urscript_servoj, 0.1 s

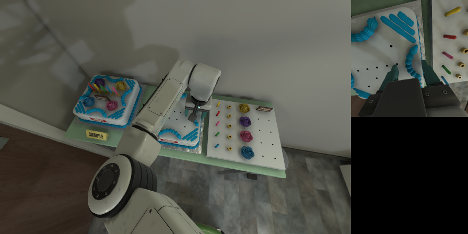R joints -71 62 89 89 -62 -91 -18, 777 165 70, 0 0 -100, 0 -100 0, 63. Torso joints 505. Base. Head 10 64. Camera 503 206 579, 43 8 -90, 17 -99 0
servoj([-1.2324, 1.0840, 1.5494, 1.5604, -1.0794, -1.5864, -0.3155])
rq_move(84)
set_torso([0.505])
set_base([0.000, 0.000, 0.0000])
set_head([0.1728, 1.1164])

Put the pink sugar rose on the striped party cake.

servoj([-1.2246, 1.1004, 1.5295, 1.6004, -1.0970, -1.6236, -0.3502])
